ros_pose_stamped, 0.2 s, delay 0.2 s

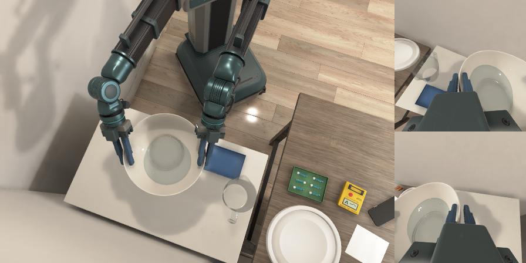R 563 -690 300, 68 -18 -71, -51 -81 -28, 17. L 667 -479 299, 54 -44 -72, -37 -89 27, 11. Camera 785 -556 1203, -23 11 -97, 43 90 0
right_pose: {position: {x: 0.5633, y: -0.6895, z: 0.2996}, orientation: {x: -0.874, y: 0.304, z: -0.379, w: 0.030}}
right_gripper: {position: 0.0166}
left_pose: {position: {x: 0.6669, y: -0.4789, z: 0.2988}, orientation: {x: 0.917, y: -0.132, z: 0.322, w: 0.195}}
left_gripper: {position: 0.0106}

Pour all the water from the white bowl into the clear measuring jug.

right_pose: {position: {x: 0.6167, y: -0.6342, z: 0.2854}, orientation: {x: -0.912, y: 0.231, z: -0.331, w: 0.065}}
right_gripper: {position: 0.0000}
left_pose: {position: {x: 0.6780, y: -0.4071, z: 0.2861}, orientation: {x: 0.941, y: -0.030, z: 0.298, w: 0.155}}
left_gripper: {position: 0.0000}
